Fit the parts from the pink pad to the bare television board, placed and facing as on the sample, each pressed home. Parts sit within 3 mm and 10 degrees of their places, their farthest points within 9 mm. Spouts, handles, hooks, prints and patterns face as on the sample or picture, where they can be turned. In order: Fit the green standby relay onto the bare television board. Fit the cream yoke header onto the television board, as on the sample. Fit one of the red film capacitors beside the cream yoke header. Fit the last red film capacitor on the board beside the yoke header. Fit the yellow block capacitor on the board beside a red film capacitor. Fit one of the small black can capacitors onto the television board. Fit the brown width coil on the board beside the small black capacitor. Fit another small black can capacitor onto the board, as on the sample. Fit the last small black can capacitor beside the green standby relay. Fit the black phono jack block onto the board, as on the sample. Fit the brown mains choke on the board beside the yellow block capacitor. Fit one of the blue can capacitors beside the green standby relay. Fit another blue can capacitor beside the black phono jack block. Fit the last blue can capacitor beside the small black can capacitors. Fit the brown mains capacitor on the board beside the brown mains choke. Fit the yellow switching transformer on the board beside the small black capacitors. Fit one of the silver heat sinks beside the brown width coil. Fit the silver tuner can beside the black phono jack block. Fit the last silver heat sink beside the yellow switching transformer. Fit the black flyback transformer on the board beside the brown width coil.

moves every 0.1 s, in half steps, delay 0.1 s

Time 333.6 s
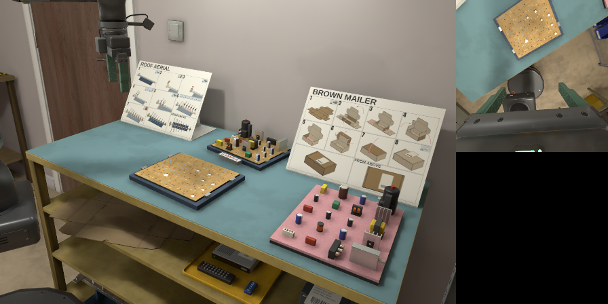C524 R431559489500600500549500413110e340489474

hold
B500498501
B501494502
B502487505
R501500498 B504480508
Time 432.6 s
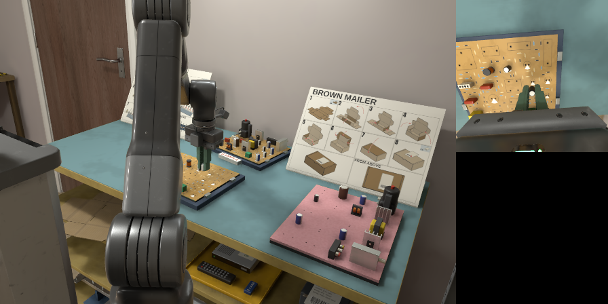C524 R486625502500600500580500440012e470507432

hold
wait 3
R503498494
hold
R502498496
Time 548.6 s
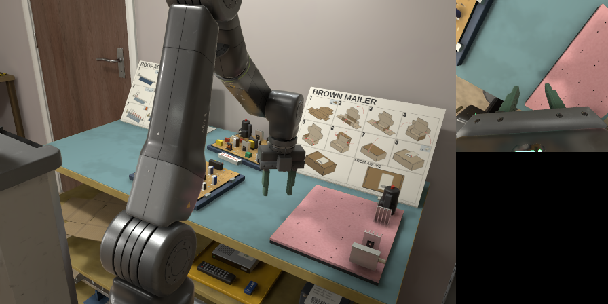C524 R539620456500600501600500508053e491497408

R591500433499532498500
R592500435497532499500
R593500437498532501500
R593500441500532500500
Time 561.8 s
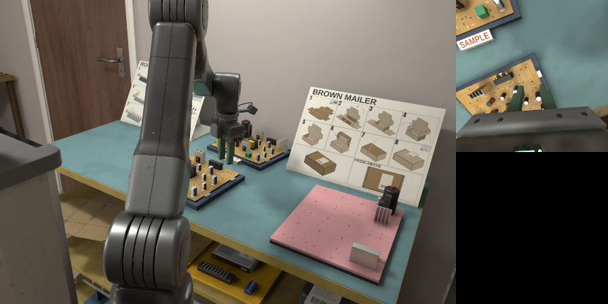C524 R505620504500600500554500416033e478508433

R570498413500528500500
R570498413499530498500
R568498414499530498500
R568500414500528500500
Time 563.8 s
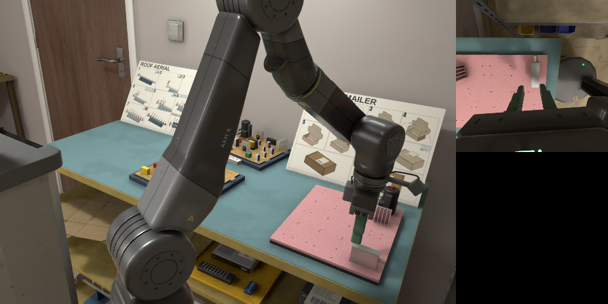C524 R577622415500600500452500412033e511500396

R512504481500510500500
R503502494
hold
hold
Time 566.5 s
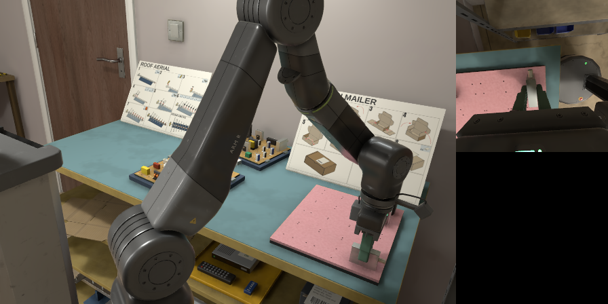C524 R580631412500600500446500416019e519504398

hold
R498498501500500500494
hold
R497498499500500500494
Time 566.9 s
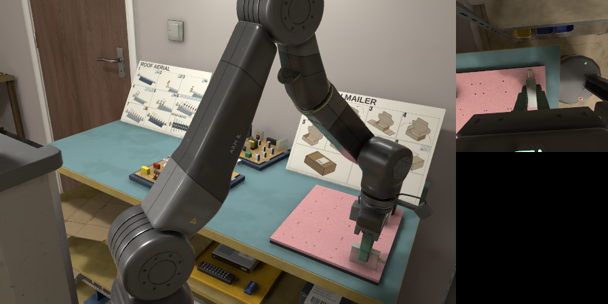C524 R580631412500600500446500416015e519504398

hold
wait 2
R498486501
R497468502
R490442510500494500500
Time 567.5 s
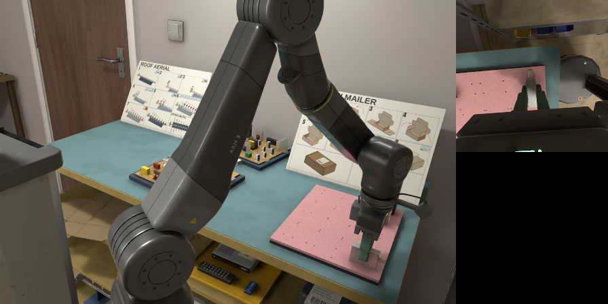C524 R580630412500600500446500416015e518504398

R479426524502484499500
R457438550500474500500
R441462574500466500500
R431484589500464500500
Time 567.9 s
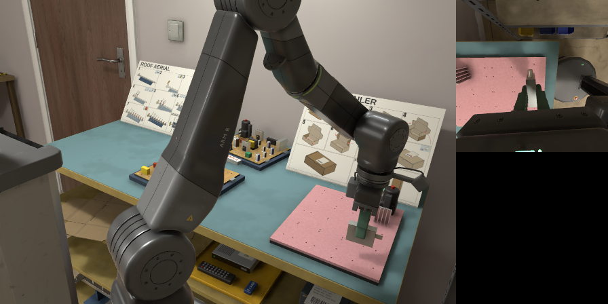C524 R576617417500600500455500411015e508499396

R429494590500464500500
R428498591500462500500
R428498591501462502500
R428500591501462502500
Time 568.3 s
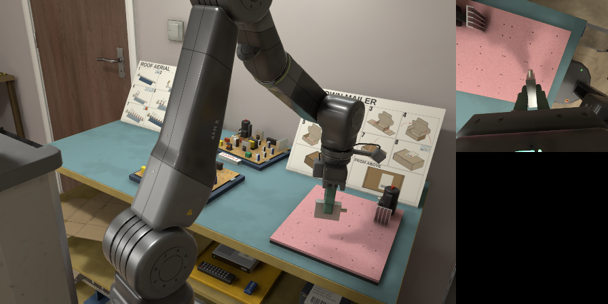C524 R561615436501600499481499402015e500497401

R429500590503462501500
R428500591503462501500
R428498591501464502500
R429500590500464500500
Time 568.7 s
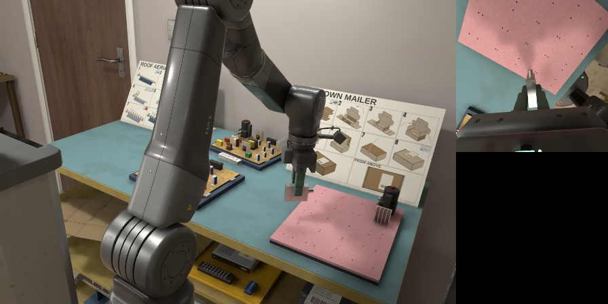C524 R546615456500600500509500400015e494498407

R429500590500462500500
R429498590501462502500
R429498590501462502500
R429500590503464501500
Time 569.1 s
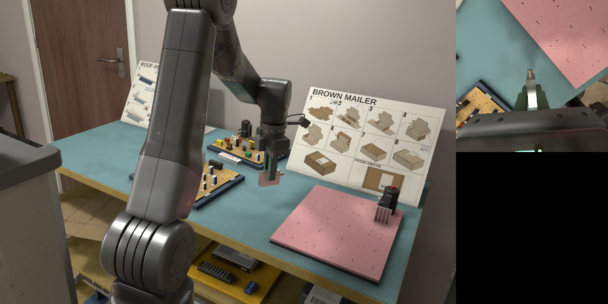C524 R531616475500600499536499407015e489500416

R429500590503464501500
R429502590501462502500
R430508587500462500500
R439512575500464500500
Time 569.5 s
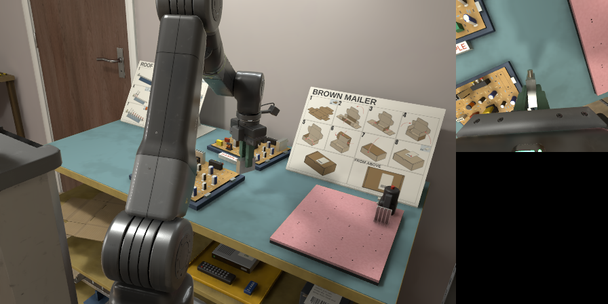C524 R516616495500600500560500420015e483504426

R450512561503466501500
R469510539503474501500
R483506519500482500500
hold
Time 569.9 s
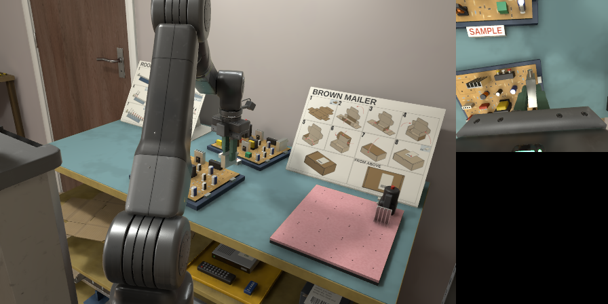C524 R505619509500600500578500438015e479510436

R500498500
hold
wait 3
R502498496
R503498494
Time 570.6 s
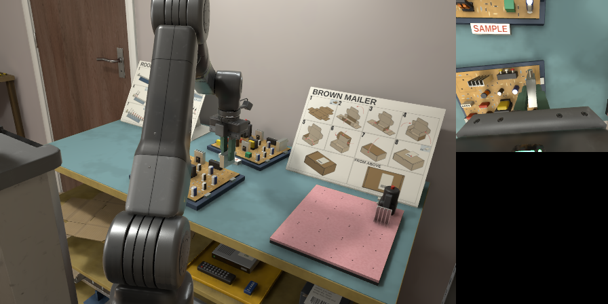C524 R504619509500600500580499439015e479510436

hold
hold
hold
R501508497
R501518497
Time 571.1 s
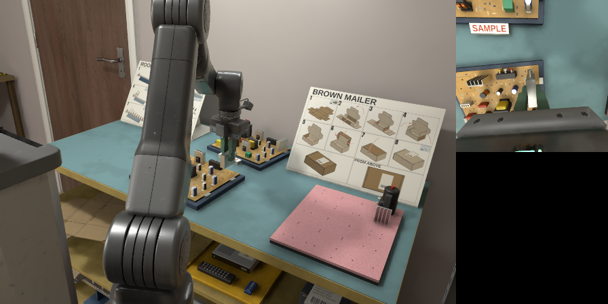C524 R505619509500600500580499439015e479510436

R501528497
R499532498503500501500
R499526498
R501516497
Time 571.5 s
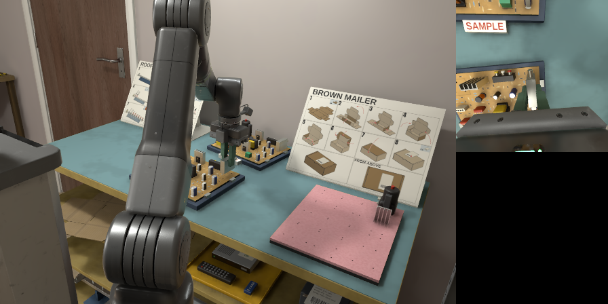C524 R505626509500600500580500439015e479512438

R501510497
R501510497
R499514498
R501520497
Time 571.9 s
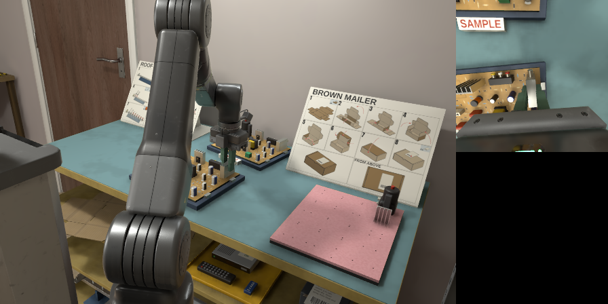C524 R505628509500600501580500439015e479513439

R500526496
R500534496
R500538496
hold
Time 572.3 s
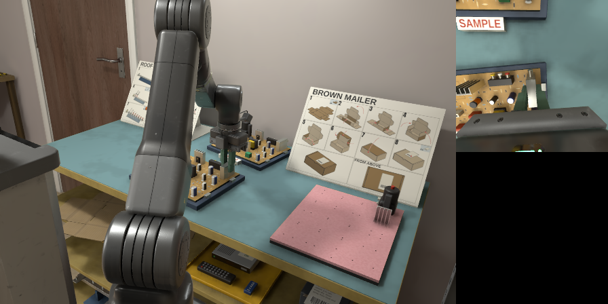C524 R505629509500600501580500439015e479513440

R500530496
R500522496
R500518496
hold
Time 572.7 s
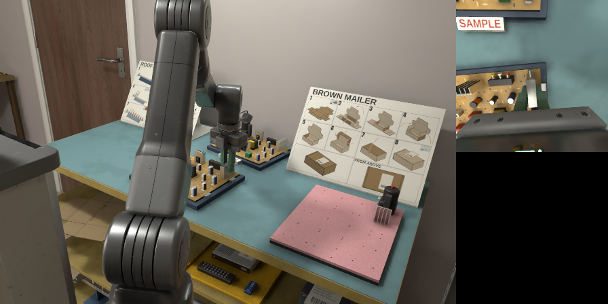C524 R505629509500600501580500439015e479513440

hold
R500508496
R500498496
R500496496
hold
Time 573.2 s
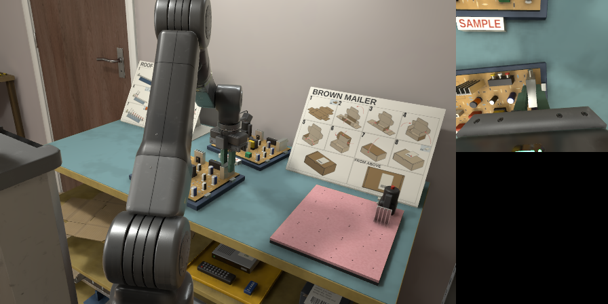C524 R505629509500600501580500439015e479513440

hold
R500496496498500501511
hold
hold
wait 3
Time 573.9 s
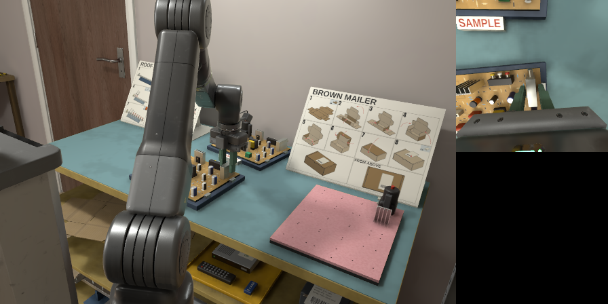C524 R505629509500600500580500439026e479513440

R502492499
R502482499
R501460497
R501436497
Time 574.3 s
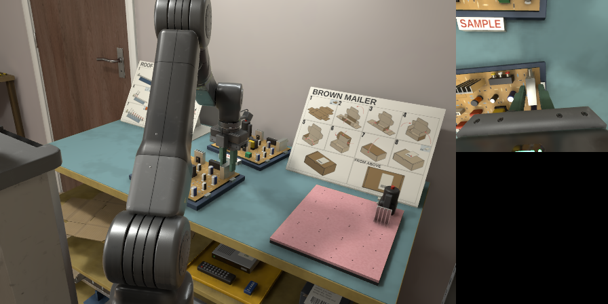C524 R505626509500600500580500439026e479512438

R509426492
R525436483
R548456472500500500527
R571480459
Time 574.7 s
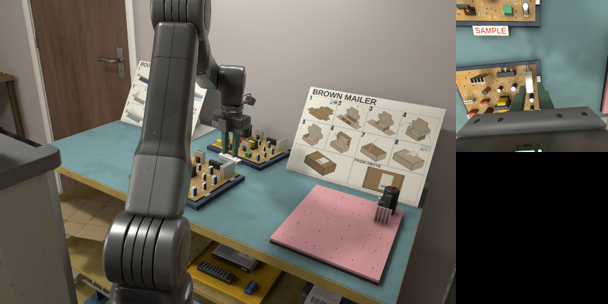C524 R508612507500600500580500439026e481507431

R589494450500498500500
R594498447
R593500446
R593500446499498498500
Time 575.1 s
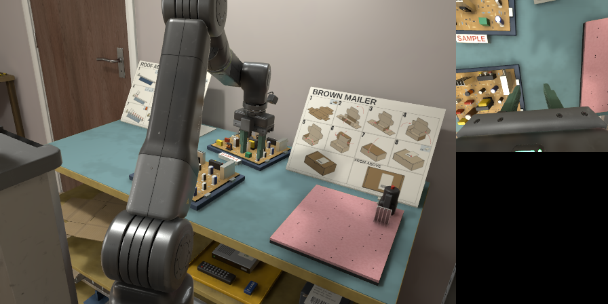C524 R524611498500600500580501440053e487506427

R595498445
R595498445500498500500
R594498447500496500500
R594500447
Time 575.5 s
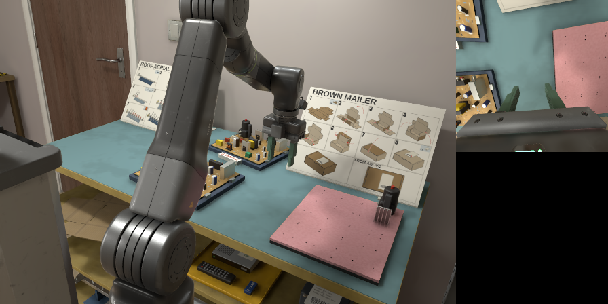C524 R545611487500600500581500441053e496505423

R593500446501496497500
R593498446
R594498447500498500500
R593500448500498500500
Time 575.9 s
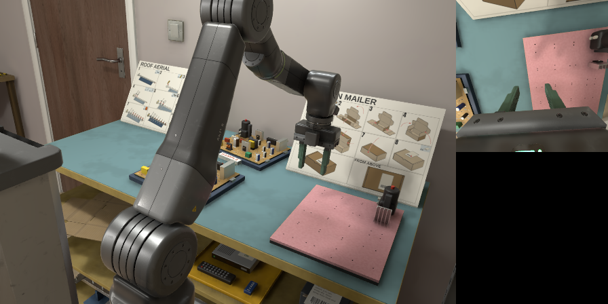C524 R565611476500600501582500443053e505507420

R593500448499496498500
R593498446
R592502447500498500500
R593506448
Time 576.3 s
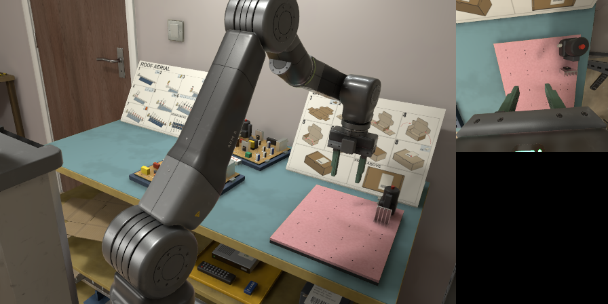C524 R588611463500600500584500445053e519512418

R583510452
R569514460
R548512472
R528506484
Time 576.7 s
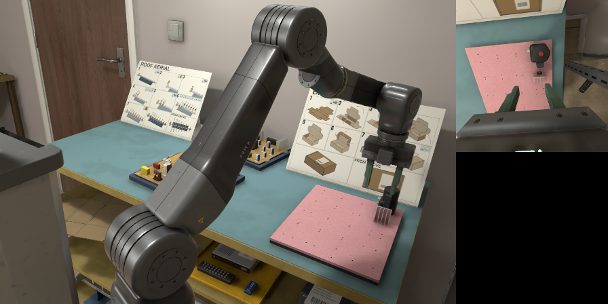C524 R603613455499600501584501446053e528517416

R509500492
hold
R497500499
hold
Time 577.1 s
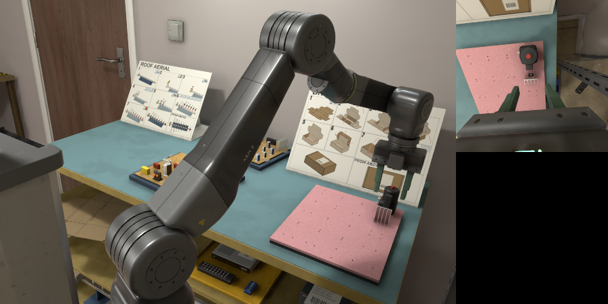C524 R607615453500600500584500446053e530518416

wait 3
R494498501
hold
hold
R498498501
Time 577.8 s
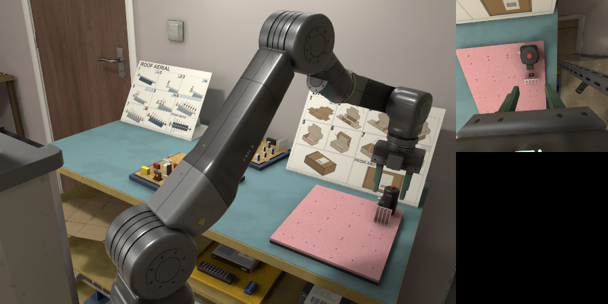C524 R607615453500600500584500446053e530518416

hold
hold
R497504499
R497516499
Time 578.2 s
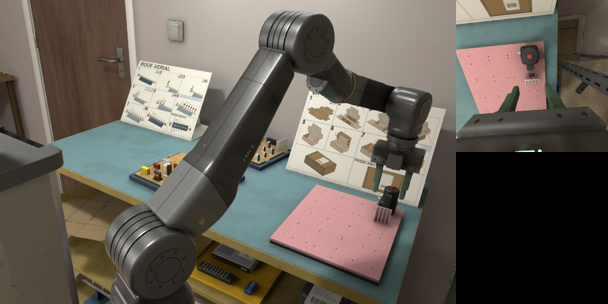C524 R607615453500600500584500445053e530518416

R497538499
R497558499
R497560499
R497550499
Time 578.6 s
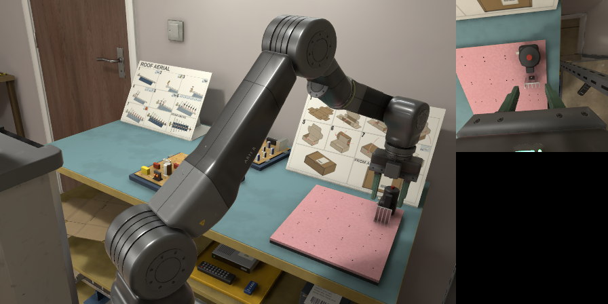C524 R607622453500600500584500445053e532521418

R499532498
R497518499
hold
hold
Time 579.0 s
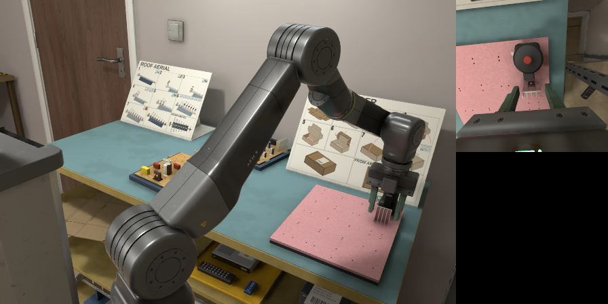C524 R607631453500600500584500445053e535524419

R499498498499498498493
hold
R497498499500500500500
hold
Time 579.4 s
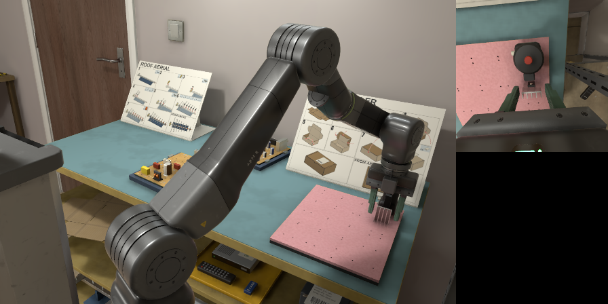C524 R607631453500600500584500446053e534524420

hold
R498498501500500500493
hold
R497498499500500500493
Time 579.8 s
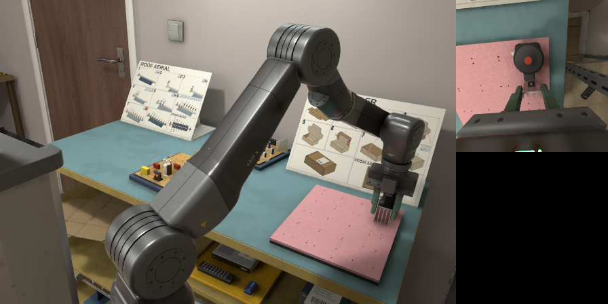C524 R607631453500600500584500446039e535524420

hold
R497498499500500500493
hold
R497498499500500500493
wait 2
R499486498
R497470499500498500500
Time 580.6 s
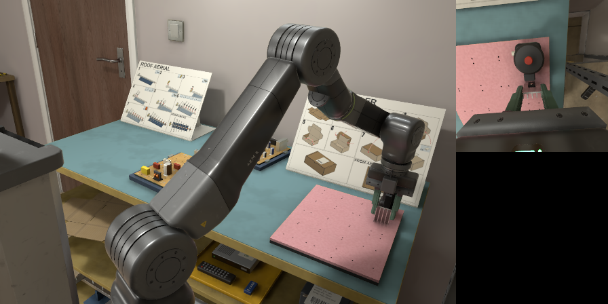C524 R607631453500600500584500446036e535524420

R491444501500492500500
R484426505500484500500
R463422512500470500500
R439436519500456500500
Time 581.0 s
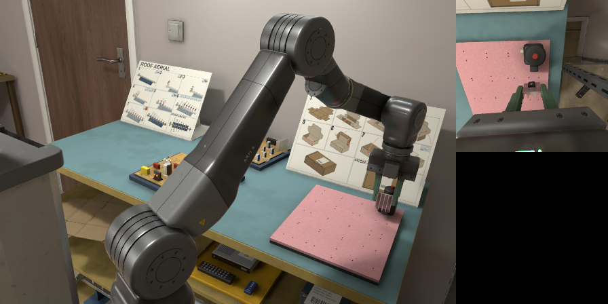C524 R603617454500600500590500457036e528517417

R421462523500448500500
R412486528500446500500
R409498530500448500500
R408498528500448500500
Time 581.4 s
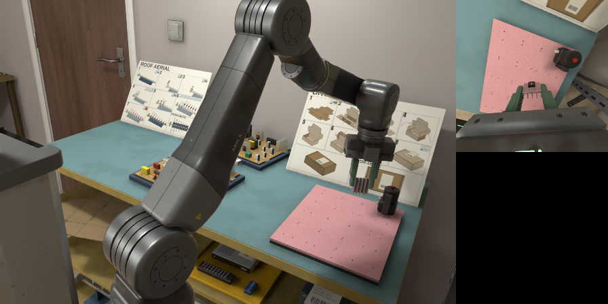C524 R586612460500600500600500494036e516510416

R408496528500448500500
R408498528501448502500
R408500528501448502500
R409498527500446500500
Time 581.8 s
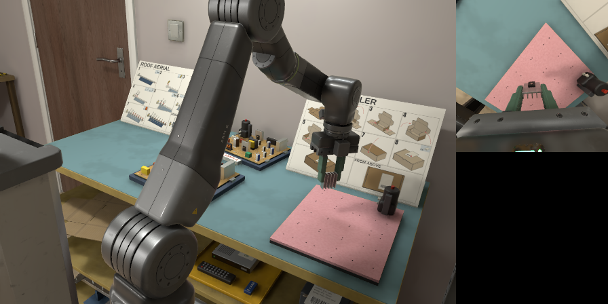C524 R566612466500600500595500532036e505505416

R409498527500446500500
R409498527501448502500
R409498527501448502500
R408498528500448500500
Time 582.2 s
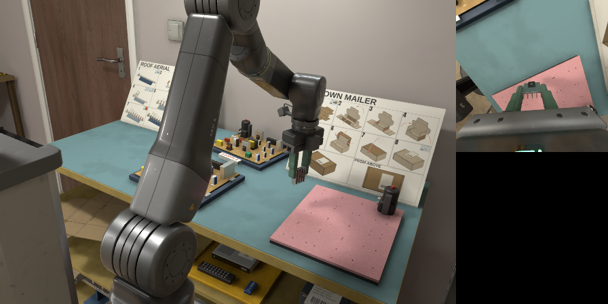C524 R550612472500600500578500563036e498502415

R409498530500448500500
R409500527501448502500
R411500526501448502500
R409498527500448500500
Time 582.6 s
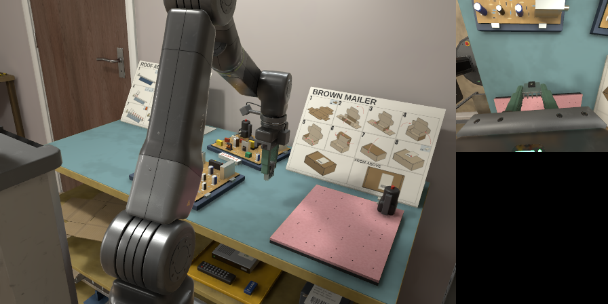C524 R528612479500600500544500590036e487499415

R409498527500448500500
R409498527501448502500
R409498527501448502500
R409498527501448502500
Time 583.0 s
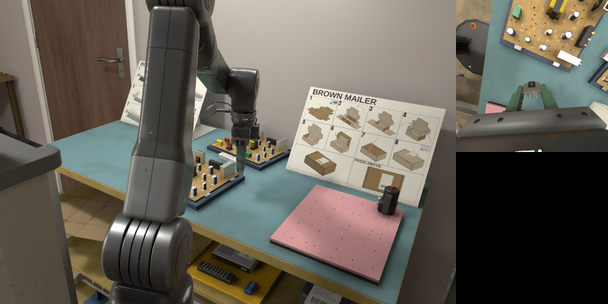C524 R511612484500600500511500599036e481499416

R410498529501448502500
R410498529500448500500
R409500527500448500500
R411500526501448502500
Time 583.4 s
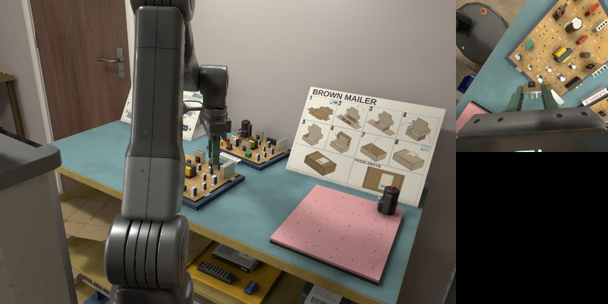C524 R489612491500600499468501595036e471499418

R416504526501448502500
R419508524501446502500
R430512520501448502500
R448512514500450500500
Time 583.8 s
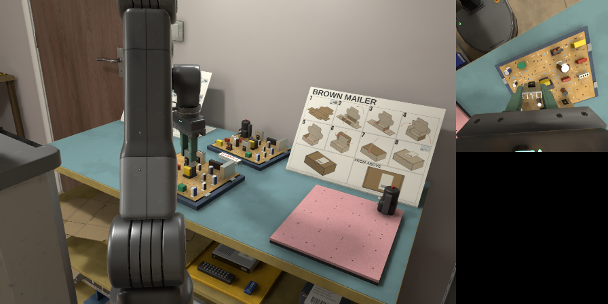C524 R472614497500600500434500575036e465501422

R470508508500462500500
R486504504501476502500
R497502499501488502500
hold
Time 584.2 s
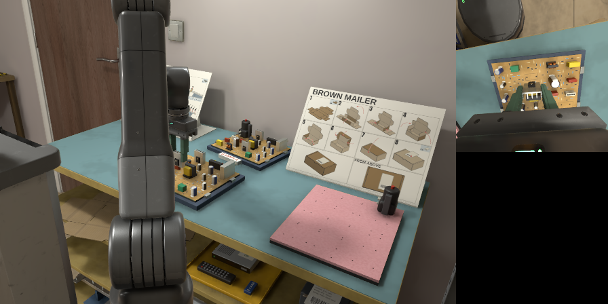C524 R468615498500600500420500560036e463502423

hold
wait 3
R504498495
hold
hold
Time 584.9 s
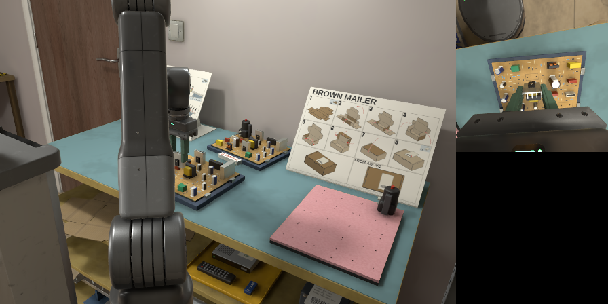C524 R468615498500600500420500560036e463502423

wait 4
R502504499
R501512497
R501528497
R498540497
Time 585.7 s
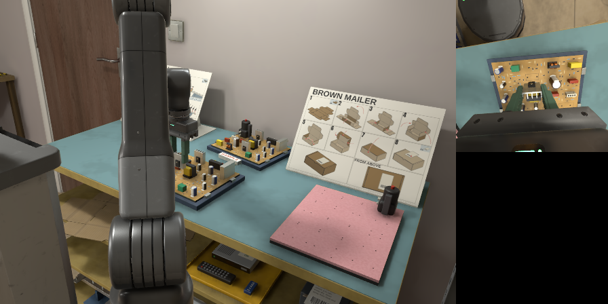C524 R468617498500600500420500560036e463503425

R499540498
R501532497
R501520497
R501512497
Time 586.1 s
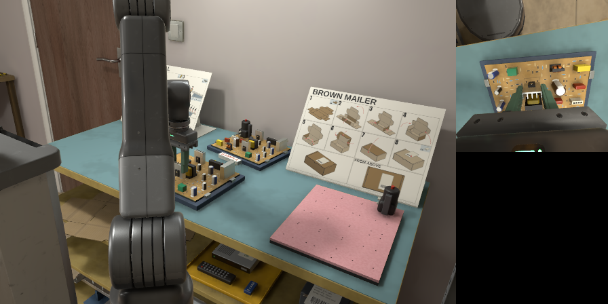C524 R468625498500600499420500560036e462505428

R501510497
R501512497
R502514499
R502516499
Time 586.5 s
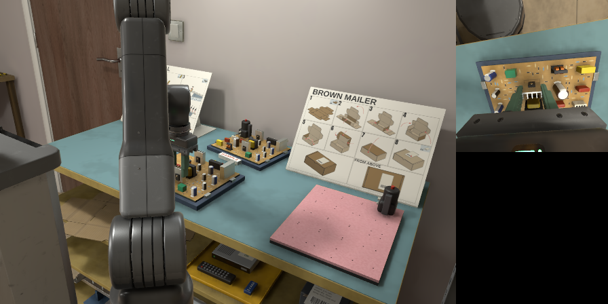C524 R468628498500600500420500560036e462506430

R502522499
R502532499500502500500
R502534499
hold
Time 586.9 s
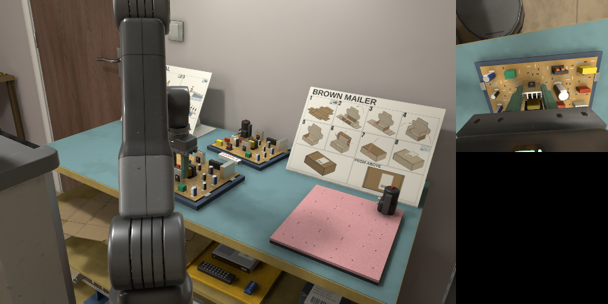C524 R468628498500600500420500560036e462507431

R502526499
R502520499
R502518499
hold
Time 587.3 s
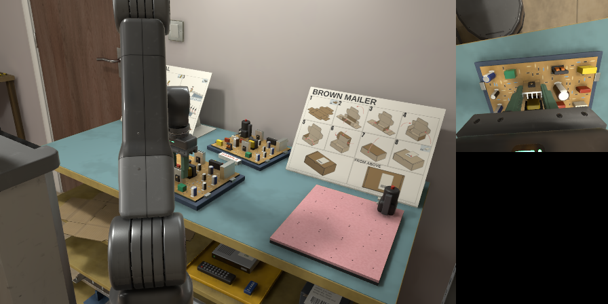C524 R468628498500600500420500560036e462507431

hold
R502506499
R502498499
R502496499
hold
